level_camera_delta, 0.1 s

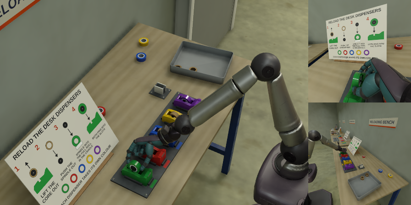R -67 1367 1017, -38 68 -63, -86 0 52, 28, tips 14 16 125, 15 74 125, 7 45 63, -10 43 56, -22 42 50. Base. Camera 1440, 0 72 70, 100 0 0

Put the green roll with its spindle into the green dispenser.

R500500501500499500485t502514498i502487498m500500500r500499501l500500500
